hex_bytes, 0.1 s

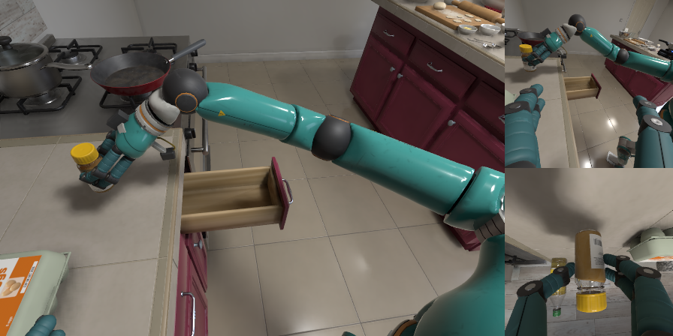R -288 352 314, -79 58 -19, 24 0 -97, 35, tips 0 -25 145, 12 27 146, -12 27 146. L -112 266 18, 24 34 91, 97 -14 -21, 126, tips 0 75 145, 12 -74 147, -12 -74 147. Camera 1358, 2 74 67, 100 -3 0

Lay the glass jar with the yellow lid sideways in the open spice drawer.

8547DD77B7EF7F778AD6B800800800800800800800800800800800800800800800000800800800800800800800800800
